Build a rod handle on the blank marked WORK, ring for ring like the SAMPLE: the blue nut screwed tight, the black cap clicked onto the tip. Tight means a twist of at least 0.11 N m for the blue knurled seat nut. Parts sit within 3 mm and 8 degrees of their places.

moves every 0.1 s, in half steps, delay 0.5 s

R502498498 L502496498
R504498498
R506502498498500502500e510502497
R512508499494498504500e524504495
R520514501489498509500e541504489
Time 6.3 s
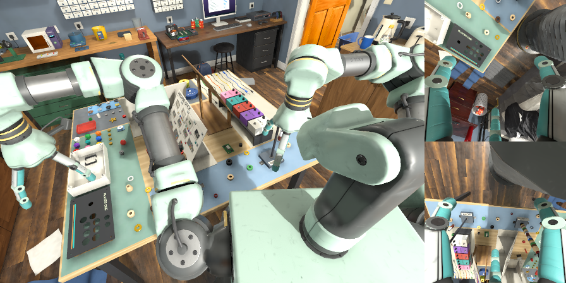C544 R547607353500600500400500499142t500418647i571541647m429541647e616559365 L396601328500600500600500501142t500582647i571459647m429459647e457554360

R528520502483498513500e561506482
R534524502479500519500e577510475
R536528500476504528500e588514466 L504498498
R534526500472508536500e600518458
R532522500471512544500e605522447
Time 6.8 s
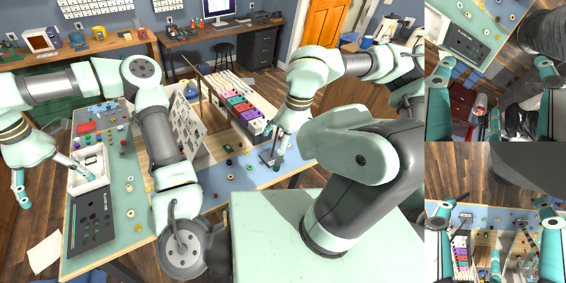C544 R549609354498600497400498499142t500418647i571541647m429541647e619559364 L396601328500600500600500501142t500582647i571459647m429459647e457554360

R528518502471518550500e607528441
R525512508475526556500e606532433
R523506517478532558500e602536430
R522500525482538557500e594540428
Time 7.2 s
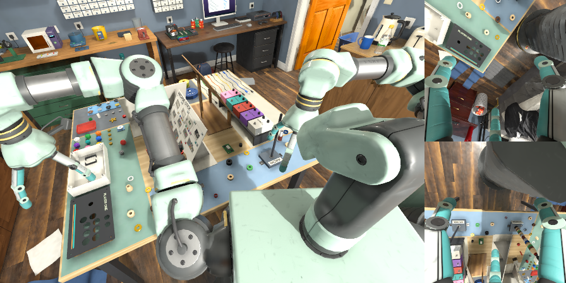C544 R553613354487598485401486500142t500418647i571541647m429541647e629560361 L396601328500600500600500501142t500582647i571459647m429459647e457554360

R522496533485540555500e586542429
R524494539491542551500e572540431
R526494538493540543500e560536438
R526494536496536534500e545532449
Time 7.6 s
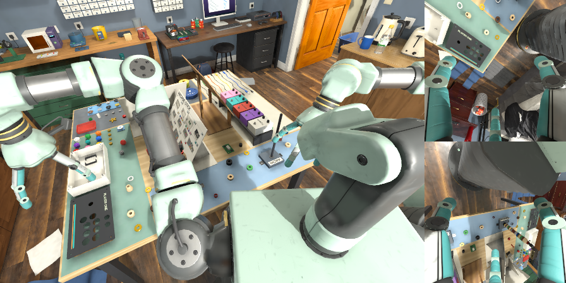C544 R557616355456586473410459516142t500418647i571541647m429541647e647564351 L396601328500600500600500501142t500582647i571459647m429459647e456554360

R522496529498528526500e534526462
R515496519499520516500
R507498510498510508500
R502498502
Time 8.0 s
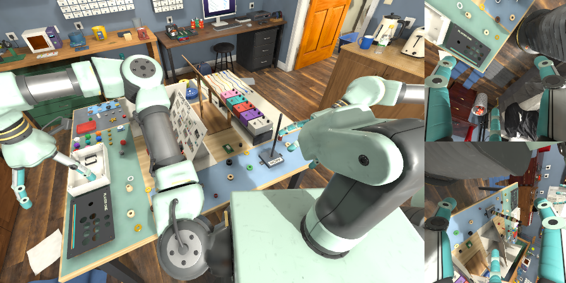C544 R560615362424562482437434541142t500418647i571541647m429541647e665572335 L397601328500600500600500501142t500582647i571459647m429459647e456554360

hold
hold
hold
hold
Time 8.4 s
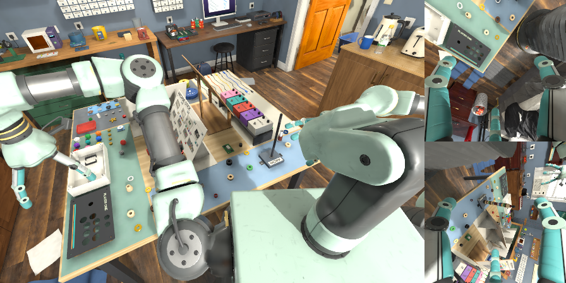C544 R563614366415553492451428549142t500418647i571541647m429541647e670575330 L397601328500600500600500501142t500582647i571459647m429459647e456554360

hold
R500496496
R500496494
hold
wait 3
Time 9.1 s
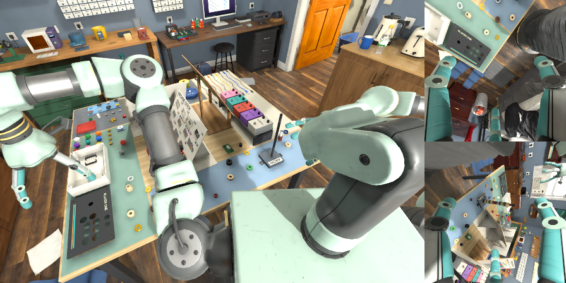C544 R563614366415552493452428550142t500418647i571541647m429541647e670576330 L397601328500600500600500501142t500582647i571459647m429459647e457554360

R500496498500500502500
R496492500502502504500
R490488505502504508500e496498504
R483482511505504512500e495496508
R477476517505506516500e491496513
R474470528507510520500e491498515
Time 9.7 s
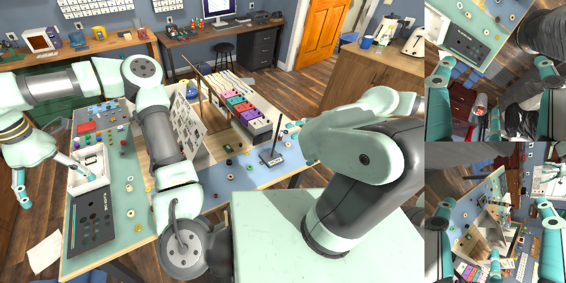C544 R563614366415552493452428550142t500418647i571541647m429541647e670576329 L397601328500600500600500501142t500582647i571459647m429459647e456554360

R470466536509514523500e491498515
R471464544512518525500e489498517
R473466554512524525500e487498519
R478468565511530523500e487498519
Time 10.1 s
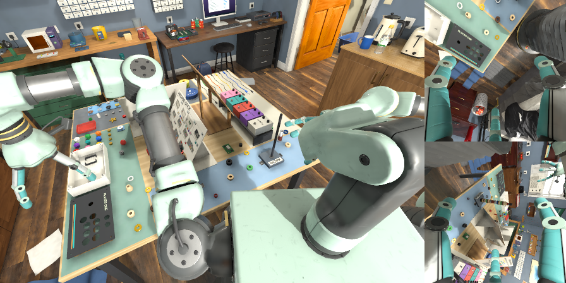C544 R562613367413549494455426550142t500418647i571541647m429541647e670575330 L397601328500600500600500501142t500582647i571459647m429459647e456554360

R485476575511536519500e485498521
R493486585511540513500e483498523
R504498590510544505500e483498523
R514512591508546498500
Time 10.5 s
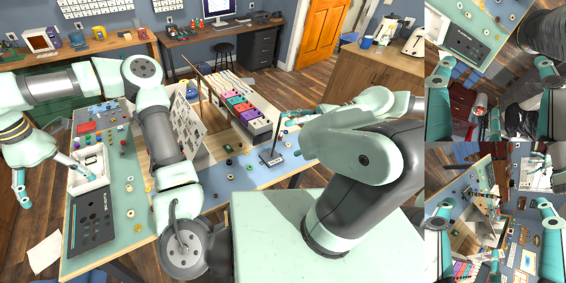C544 R556606375407536505471418548142t500418647i571541647m429541647e668574332 L397601328500600500600500501142t500582647i571459647m429459647e457554360

R526528589505548490500e483498523
R535544584501548482500e483498523
R545560573498548474500e481498523
R552572561494544466500e481498523
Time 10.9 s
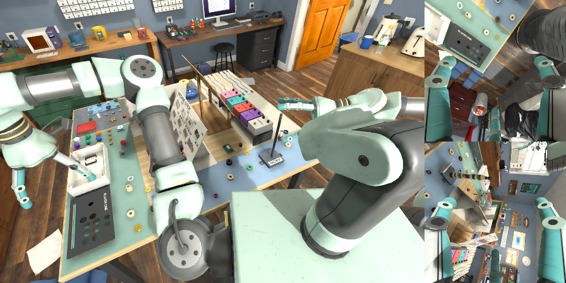C544 R553603387406525523488413547142t500418647i571541647m429541647e666574335 L397601328500600500600500501142t500582647i571459647m429459647e457554360

R557578547490540463500e481496521
R558580532487534459500e481496521
R559582518483528457500e481496521
R559578506481522457500e483496519
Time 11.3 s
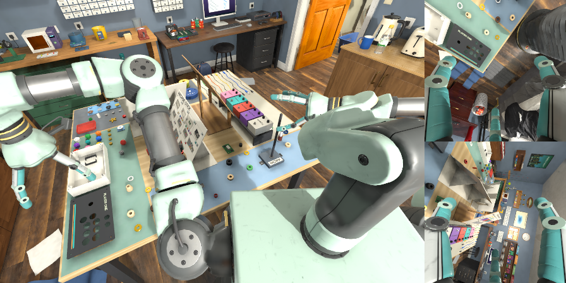C544 R557607404417528549497411546142t500418647i571541647m429541647e663573338 L397601328500600500600500501142t500582647i571459647m429459647e457554360

R554570497481516459500e485496517
R549562489482512461500e483496517
R541552483484508467500e485496515
R535542482484506473500e487496513
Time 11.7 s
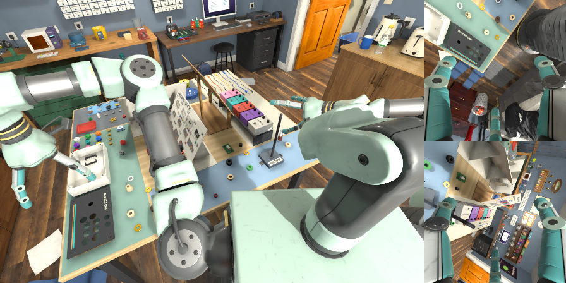C544 R567621414439546564491415551142t500418647i571541647m429541647e661573341 L397601328500600500600500501142t500582647i571459647m429459647e457554360

R527532484487504479500e491498511
R517520487491502485500
R509508491
hold
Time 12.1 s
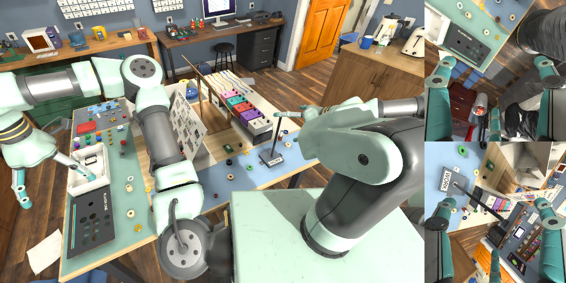C544 R578636414462567564475426563142t500418647i571541647m429541647e658572344 L397601328500600500600500501142t500582647i571459647m429459647e457554360

hold
hold
R500498498
L500498492496502500500
